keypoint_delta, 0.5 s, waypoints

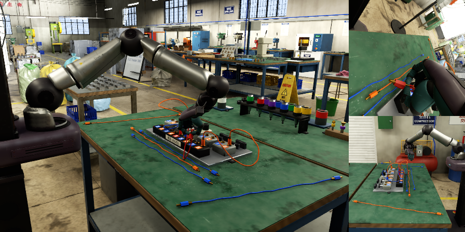R 64 370 1033, 14 96 26, -89 0 46, 0, tips 17 37 106, 20 53 108, 7 45 63, -10 43 56, -22 42 51. Base. Camera 510, 0 27 96, 100 0 0

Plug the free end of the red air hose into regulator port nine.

R477469569563462537569462547t503512494i502490493r500500501l500500500 B499500500
